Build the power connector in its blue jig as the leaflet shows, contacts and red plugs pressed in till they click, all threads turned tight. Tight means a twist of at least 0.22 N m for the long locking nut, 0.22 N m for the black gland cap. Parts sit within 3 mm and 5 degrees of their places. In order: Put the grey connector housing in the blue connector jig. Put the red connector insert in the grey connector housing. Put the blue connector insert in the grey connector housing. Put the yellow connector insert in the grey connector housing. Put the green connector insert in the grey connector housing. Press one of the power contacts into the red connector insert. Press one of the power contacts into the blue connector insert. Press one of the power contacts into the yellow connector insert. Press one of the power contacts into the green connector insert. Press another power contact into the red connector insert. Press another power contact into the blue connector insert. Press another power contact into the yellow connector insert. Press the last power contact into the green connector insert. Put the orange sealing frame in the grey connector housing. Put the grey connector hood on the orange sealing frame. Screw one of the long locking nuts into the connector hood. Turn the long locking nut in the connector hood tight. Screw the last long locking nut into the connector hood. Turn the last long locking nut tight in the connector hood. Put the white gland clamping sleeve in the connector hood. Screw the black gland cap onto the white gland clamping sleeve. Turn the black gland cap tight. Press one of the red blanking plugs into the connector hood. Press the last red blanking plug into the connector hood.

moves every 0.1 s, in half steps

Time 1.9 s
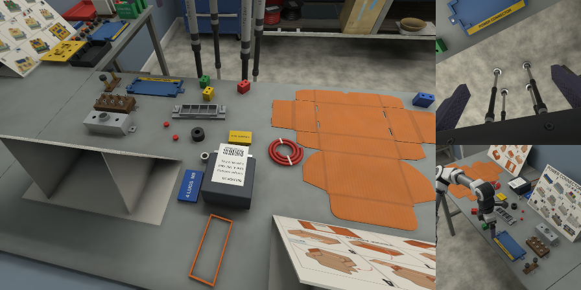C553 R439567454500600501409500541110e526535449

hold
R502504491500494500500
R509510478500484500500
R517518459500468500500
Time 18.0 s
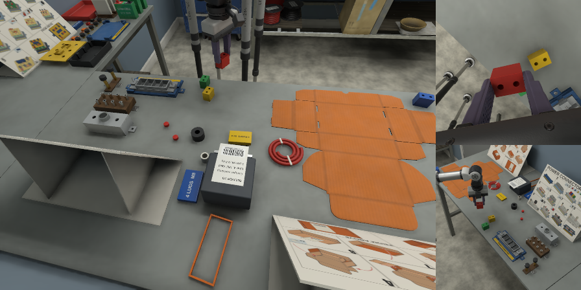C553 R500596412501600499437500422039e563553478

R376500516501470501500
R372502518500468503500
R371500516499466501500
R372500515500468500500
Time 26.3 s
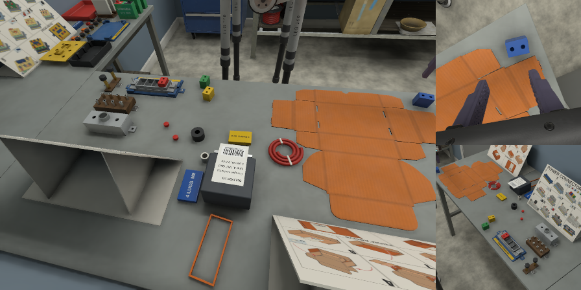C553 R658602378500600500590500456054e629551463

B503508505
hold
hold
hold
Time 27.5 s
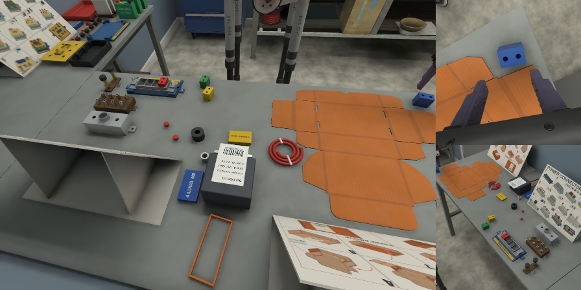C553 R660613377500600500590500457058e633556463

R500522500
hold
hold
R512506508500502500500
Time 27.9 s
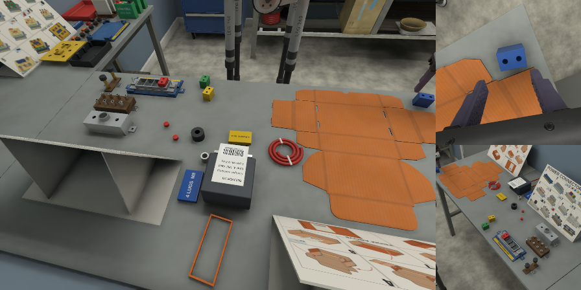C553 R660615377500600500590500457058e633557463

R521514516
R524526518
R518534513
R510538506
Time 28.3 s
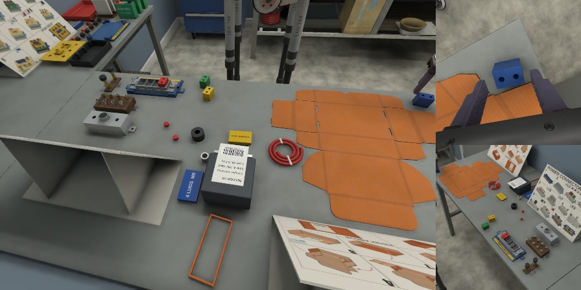C553 R664620380500600500590500456058e634560465

R504532501
R500518500
hold
R500500500
R500500500499500501460
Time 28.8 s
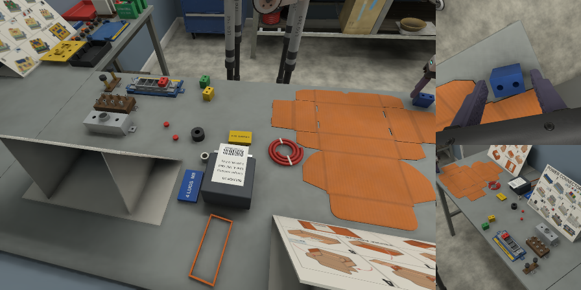C553 R665624381500600500590500456058e634562466

R500500500499500501460
R500500500500500500460
hold
R500500500500500500460
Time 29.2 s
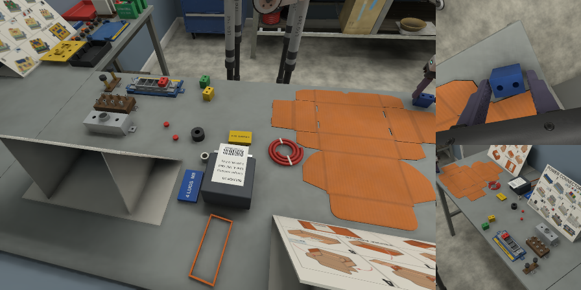C553 R665624381500600500590500456041e634562466

R500500500500500500460
hold
hold
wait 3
R500480500
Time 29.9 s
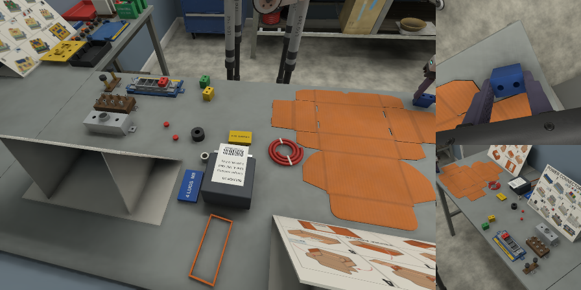C553 R665624381500600500590500456039e634562466

R500454500
R499424501
R492406503500502500500
R473400506500506500500
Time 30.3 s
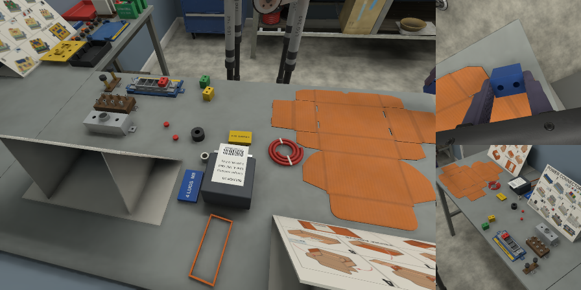C553 R663608381500600500590500456039e633555466

R450410512500510500500
R423438517500512500500
R404464522500516500500
R385486524501520501500
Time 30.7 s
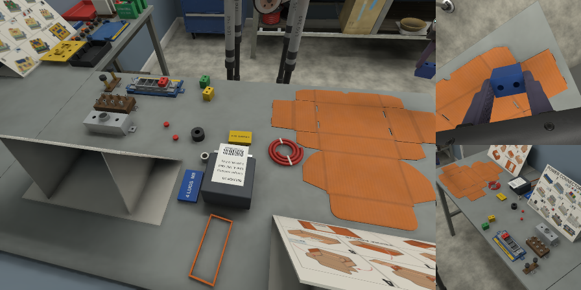C553 R647596384500600499585499447039e631547472

R373494526501522501500
R363500528501522501500
R362500530500522500500
R360500528500524500500
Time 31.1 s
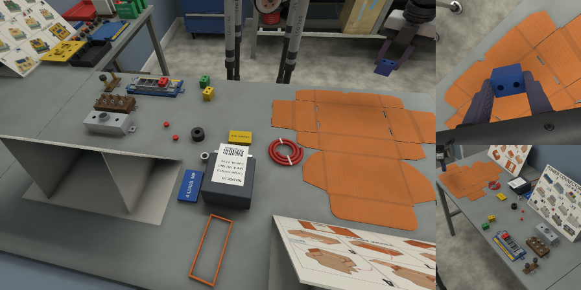C553 R619596389501600500575499434039e630544478

R362500530501524501500
R360502528500524503500
R361502527500524503500e501506474
R361500527499524501500e506520457
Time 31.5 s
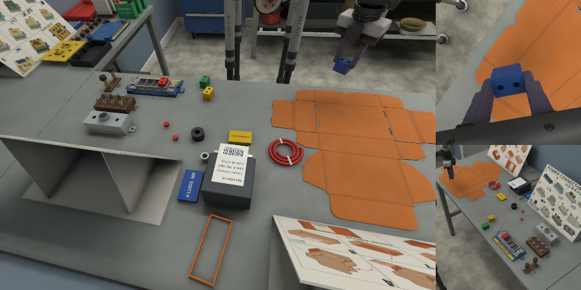C553 R591596394500600500563500423039e629542477

R361500527500522500500
R360500528501522501500
R360502528501524501500e484486422
R361502527500524503500e482510399
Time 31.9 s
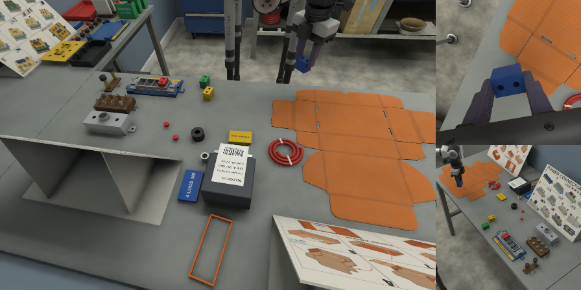C553 R563596398501600500550500413039e628541464

R361500527500524503500e473506388
R361500527500524503500e457500377
R361500527500524500500e441496368
R361500527499524501500e423506360
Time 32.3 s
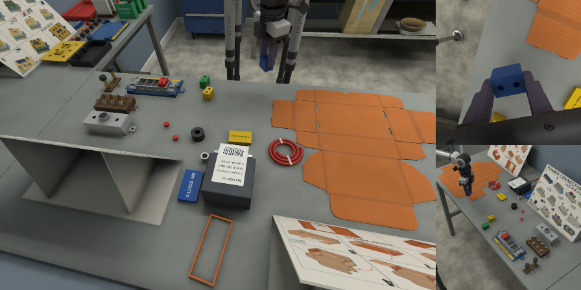C553 R534596403501600500535500406039e621541439

R360500526500522503500e408510360
R360500526500522503500e390500371
R361500527501524501500e375510376
R361498527500524500500e364506391
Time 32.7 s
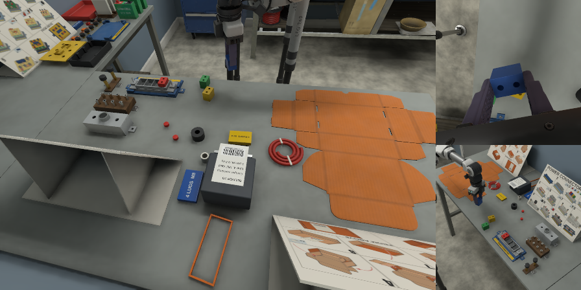C553 R506596408501600500519500402039e600541412

R361500527501524501500e356496413
R360498526499522501500e352496428
R361498527500522503500e347518437
R361500527500524503500e347520453
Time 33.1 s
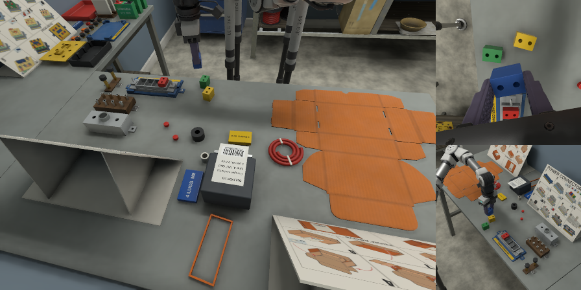C553 R477596413500600501503501400039e569542395

R361500524499524501500e350506474
R364500524499522501500
R371500525501522501500
R386508520501520501500
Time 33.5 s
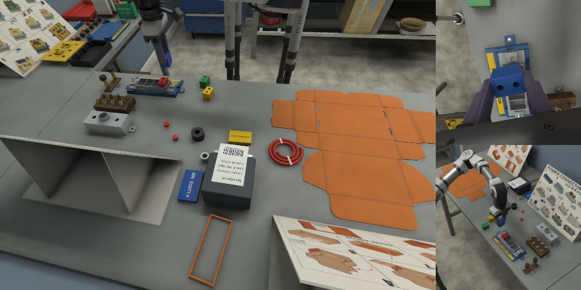C553 R450596418501600501487501401039e540543391

R403518516499516501500
R427542513499512501500
R450560509499508501500
R475562502
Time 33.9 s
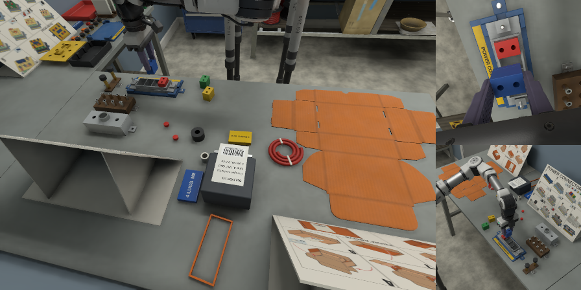C553 R437605420501600500479500402039e523547392

R489546498
R499526499501500501500
hold
hold
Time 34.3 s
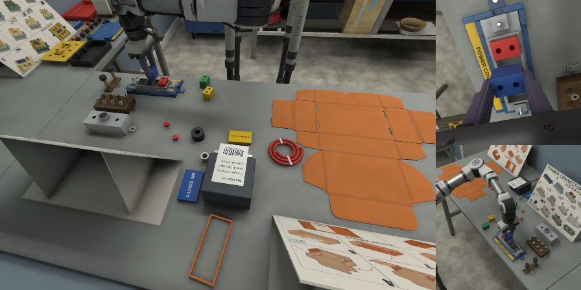C553 R436610420500600500479500402039e522550391

hold
R502504494
R505512491
R504522493
R501528499
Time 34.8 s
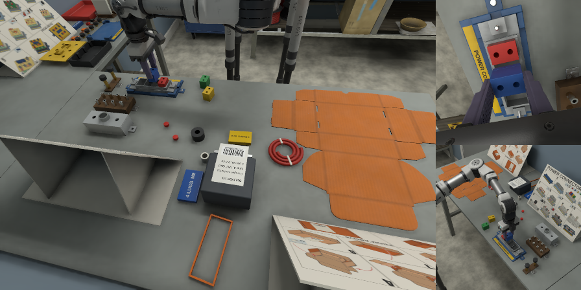C553 R437612419500600500479500402039e523552391

R500528500
R500522500
R500512500
hold
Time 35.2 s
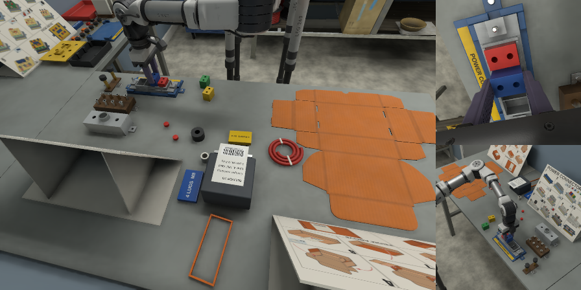C553 R437617419500600500479500402039e523554390

hold
hold
R500508500
R500516500
R500520500
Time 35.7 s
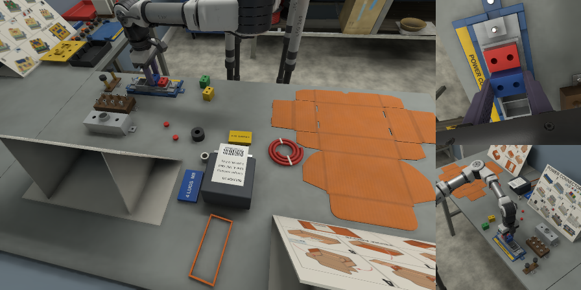C553 R437618419500600500479500402039e523554390

R500518500500500500515
hold
R500504500
hold
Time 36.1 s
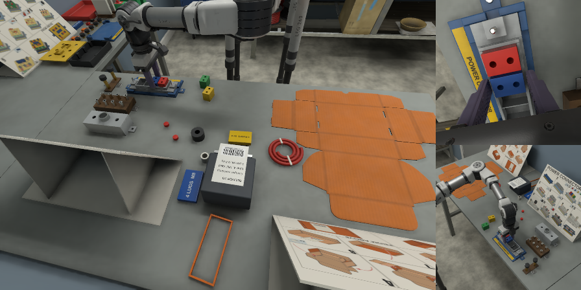C553 R437621419500600500479500402054e523555390

hold
hold
R500496500
R500480500
R503460500
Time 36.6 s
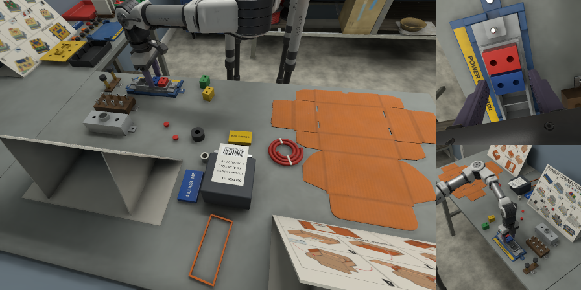C553 R437618419500600500479500402054e523555390

R511436496500502500500
R524422491500504500504
R549428484500506500500
R572446476500510500500
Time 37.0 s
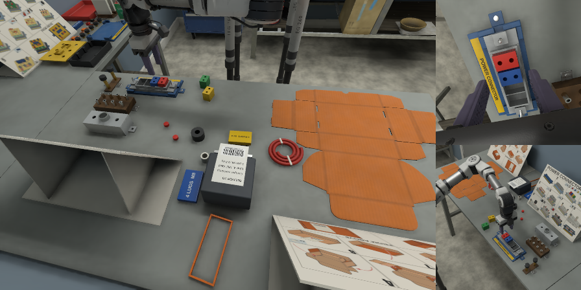C553 R444604417500600500476500403056e529548391

R592472469500512500500
R603488465500514500500e608508489
R613498463499514499500
R613502463499516499500
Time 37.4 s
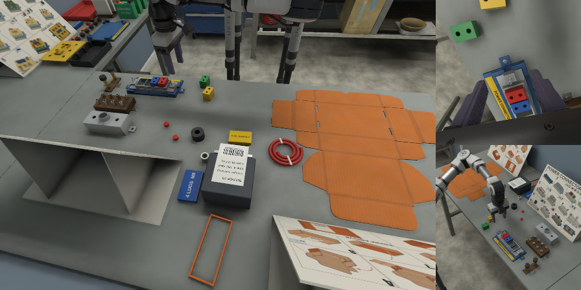C553 R465602411499600500467499406058e551548389

R603508468501514499500
R586516472501512499500
R564538479501508499500
R544556486500506500500
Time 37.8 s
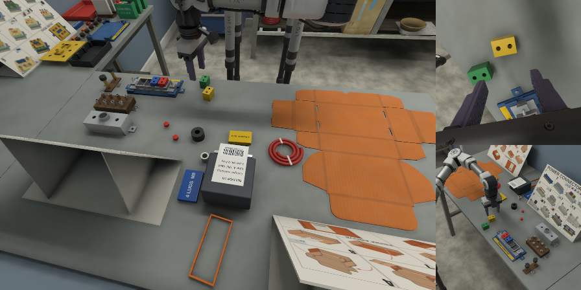C553 R482607406500600500459500409058e570553392

R525556493
R510542495
R500524500
hold
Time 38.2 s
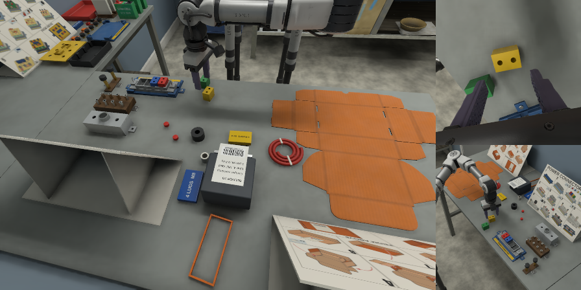C553 R484615405500600500459500409058e574558392

hold
hold
hold
R509506492499502499500
R519516487
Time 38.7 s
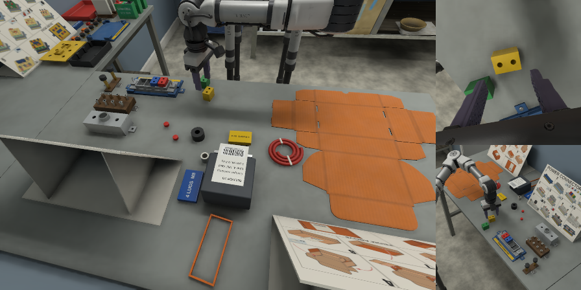C553 R485615404500600500458500409058e574558392

R520528486
R515536489
R507536495
R503530500
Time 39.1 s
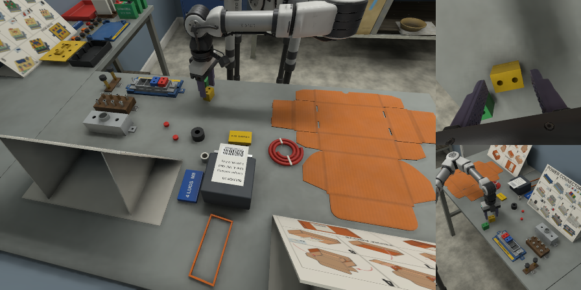C553 R488622403500600500458500409058e578561393

R501516501
R500506500
hold
R500500500500500500460
R500500500500500500460
R500500500500500500460
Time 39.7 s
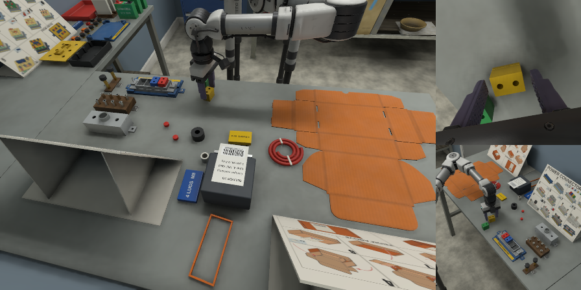C553 R488624403500600500458500409058e578562392

hold
R500500500500500500460
R500500500500500500490
R500500500500500500490
R500500500500500500490
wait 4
R500478500
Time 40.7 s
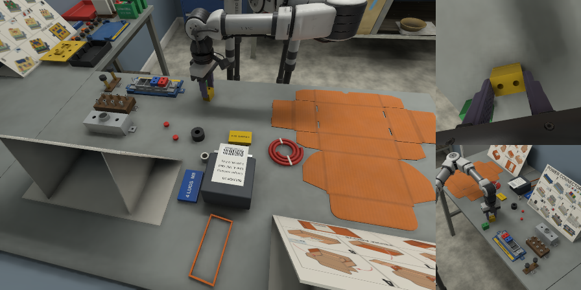C553 R488624403500600500458500409039e578562392

R500454500
R497424500
R493406502
R471400509500498500500
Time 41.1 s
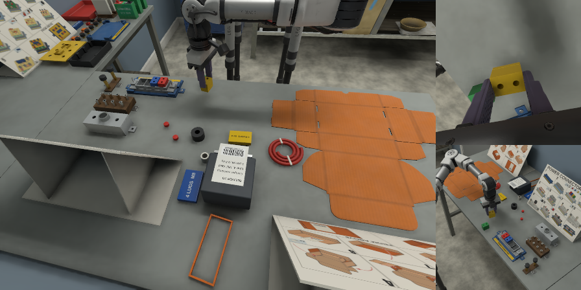C553 R487610403500600500458500409039e577555393

R446412519500494500500e437454493
R420440528500490500500
R401468533501488499500
R381488539500488500500
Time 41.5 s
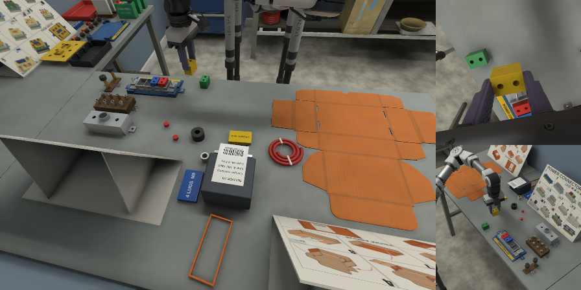C553 R472596407501600500463500407039e561547391

R371496543500486500500
R368500544499486501500
R375504542500486503500
R387514537500488503500
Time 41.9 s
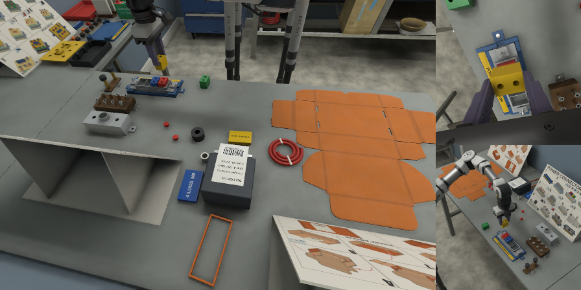C553 R446596416501600500473500404039e533543392

R404528533501488501500
R429554523
R453574514499494501500
R479572506
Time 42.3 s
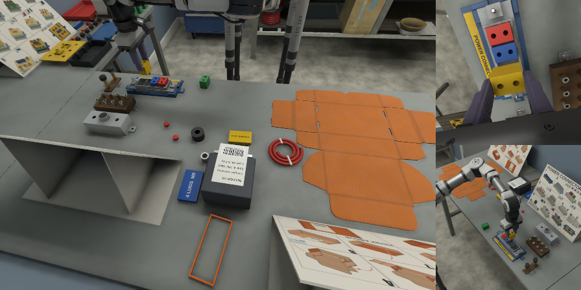C553 R430606420501600500478500402039e517547394

R493552502
R500526500501500501500
hold
hold
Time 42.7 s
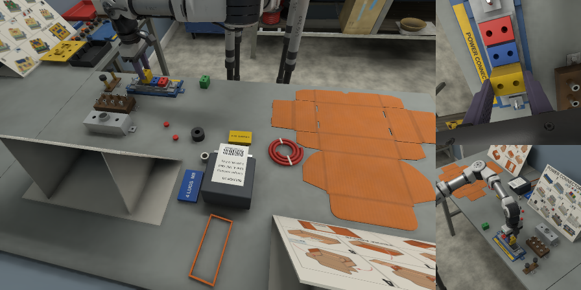C553 R429613421500600500479500402039e516550393

hold
R500510500
R500518500
R500522500
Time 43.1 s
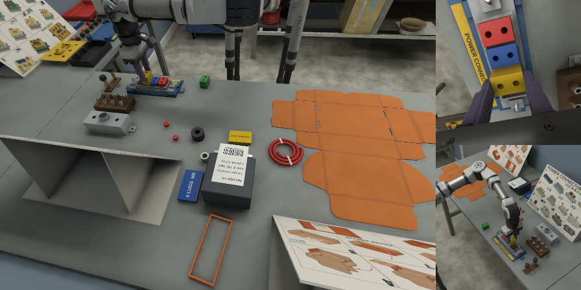C553 R429615421500600500479500402039e516551393

R500518500
R499512501
R500506500
hold
hold
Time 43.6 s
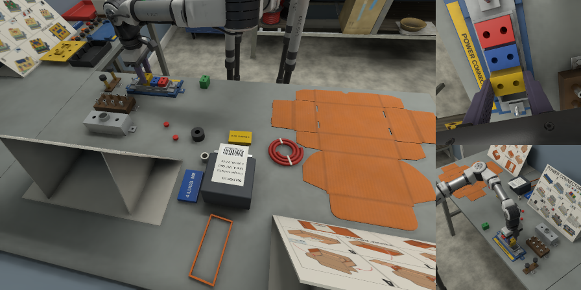C553 R429617421500600500479500402039e516552393

R500508500
R500516500
R500520500
R500518500500500500515
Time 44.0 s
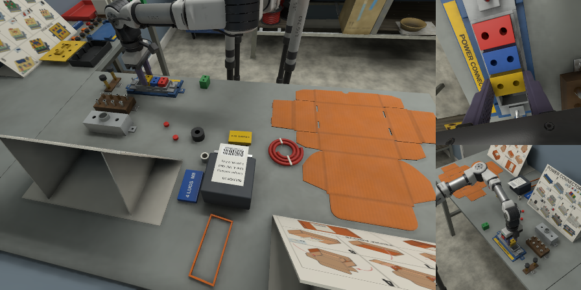C553 R429620421500600500479500402039e515554393

hold
R500504500
hold
R500498500
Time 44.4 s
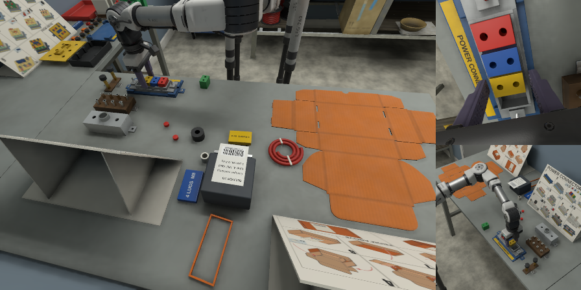C553 R429621421500600500479500402054e515554393

R500480500
R503460500
R511434499
R527420500500502500504
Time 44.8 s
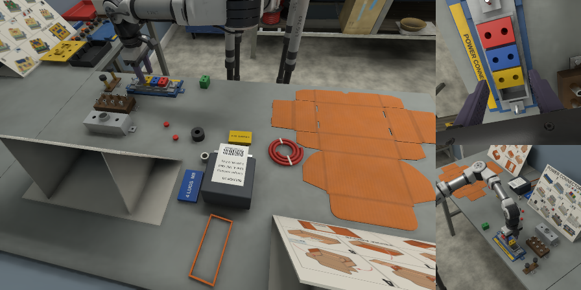C553 R430614421500600500479500402054e517551393

R554428500e548468494
R578448499500504500500
R599472500500506500500
R612488500499506499500
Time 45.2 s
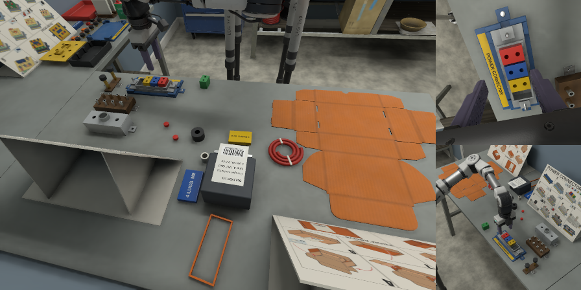C553 R444602421499600500477500403058e531545391

R622498501499506499500
R625502501501508499500
R612508500501506499500
R595518501501504499500
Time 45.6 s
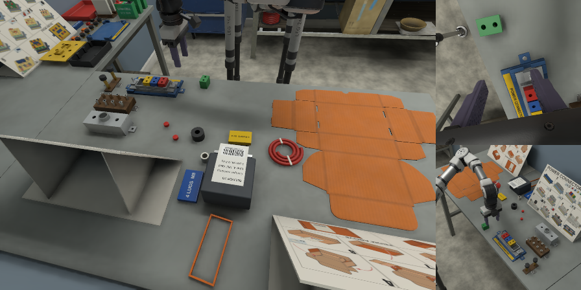C553 R468602422499600500472500404058e554545391

R571538501501504499500
R550556501
R527558500500502500500
R510544501
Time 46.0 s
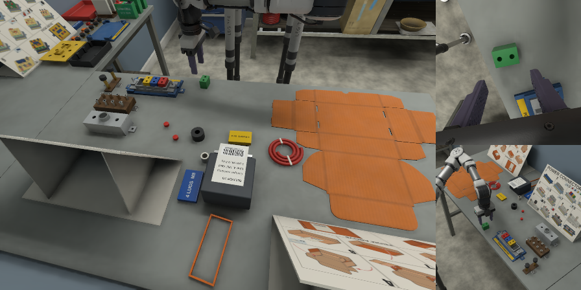C553 R480612422500600500470500405058e565550391

R501524501
hold
hold
hold
hold
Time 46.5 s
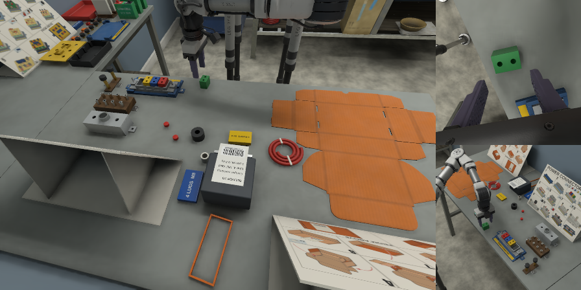C553 R480615422500600500470500405058e565551391

R510506495
R519516490
R521528489501500499500
R514536493
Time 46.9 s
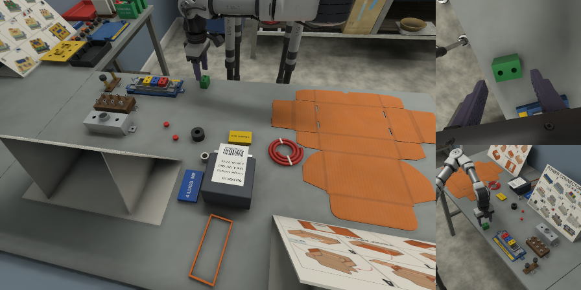C553 R483618421500600500470500405058e568553391

R507536498
R503528500
R500514500
R500506500
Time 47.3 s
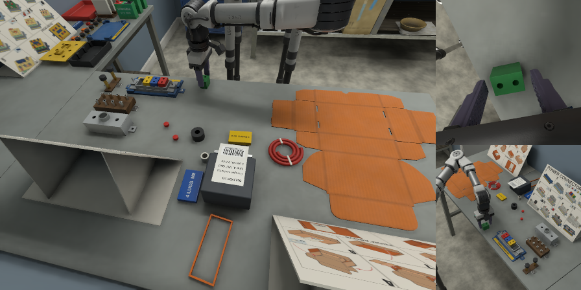C553 R484624421500600500470501405058e568555391

hold
R500500500500500500460
R500500500500500500460
R500500500500500500460
hold
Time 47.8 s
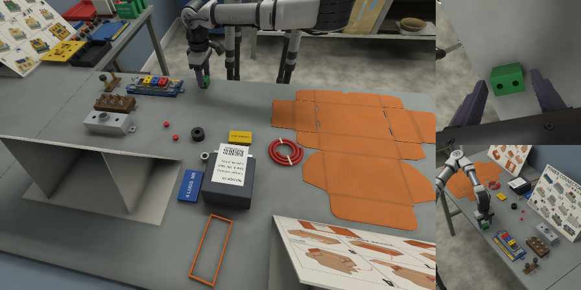C553 R484624421500600500470501405055e568555391

R500500500500500500460
R500500500500500500460
hold
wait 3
R500478500
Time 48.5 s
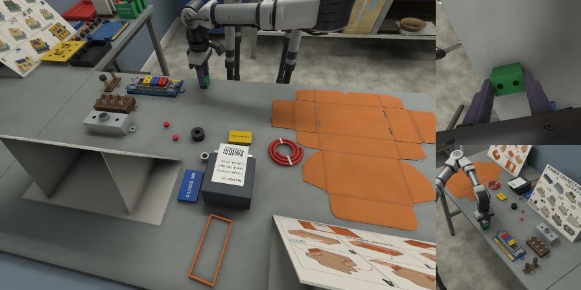C553 R484624421500600500470501405039e568555391

R500454500
R499422499e503472508
R491404498
R467402501
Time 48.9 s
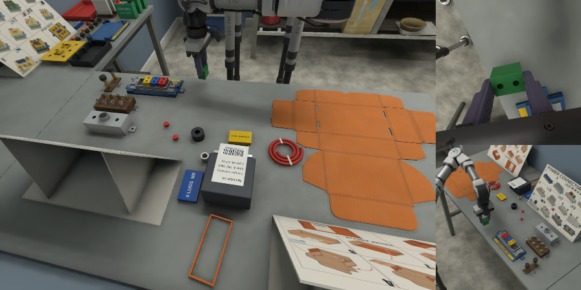C553 R483610420500600500470500405039e569550392

R441414504499498499500
R412440505499496499500
R394466505500494500500
R374488506501494501500
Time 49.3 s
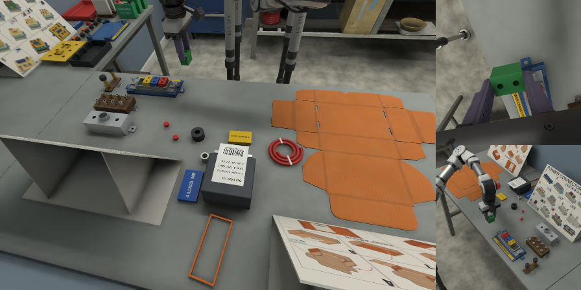C553 R467596421501600500472500404039e552542392

R360498507500494503500
R357502507499494501500
R364504506499494501500
R380514506499494501500
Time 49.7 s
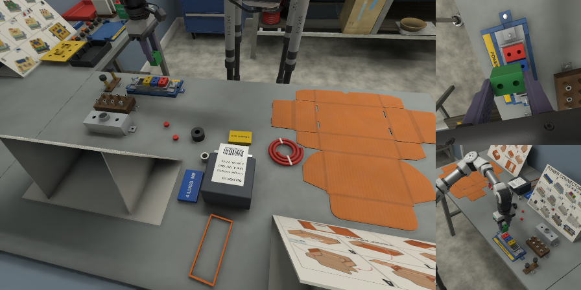C553 R439596422501600500476501403039e525541394

R397530505
R425554503499496501500
R451574502
R476572500
